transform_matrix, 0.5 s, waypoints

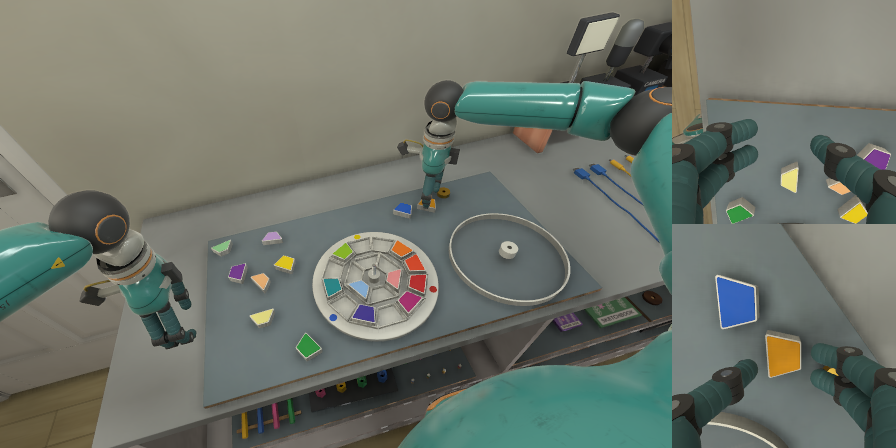R 586 -247 54, 1 -1 -100, 72 -69 1, 42, tips 0 -30 145, 12 29 146, -12 29 147. L 455 314 119, 0 0 -100, 99 -12 0, 42, tips 0 30 146, 12 -29 147, -12 -28 146. Base. Camera 117 127 591, 65 -19 -73, -37 -93 -9
right matrix: 0.692 0.722 0.010 0.586 0.722 -0.692 -0.006 -0.247 0.002 0.011 -1.000 0.054; gripper: 0.042; thumb: 0.000 -0.030 0.145; index: 0.012 0.029 0.146; middle: -0.012 0.029 0.147
left matrix: 0.115 0.993 -0.002 0.455 0.993 -0.115 0.000 0.314 0.000 -0.002 -1.000 0.119; gripper: 0.042; thumb: 0.000 0.030 0.146; index: 0.012 -0.029 0.147; middle: -0.012 -0.028 0.146
base: 0.000 0.000 0.000

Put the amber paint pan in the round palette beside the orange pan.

right matrix: 0.692 0.721 0.010 0.587 0.722 -0.692 -0.008 -0.247 0.001 0.013 -1.000 0.039; gripper: 0.041; thumb: 0.000 -0.028 0.145; index: 0.012 0.028 0.146; middle: -0.012 0.027 0.147
left matrix: 0.115 0.993 -0.002 0.455 0.993 -0.115 0.001 0.313 0.000 -0.002 -1.000 0.119; index: 0.012 -0.028 0.147; middle: -0.012 -0.029 0.146
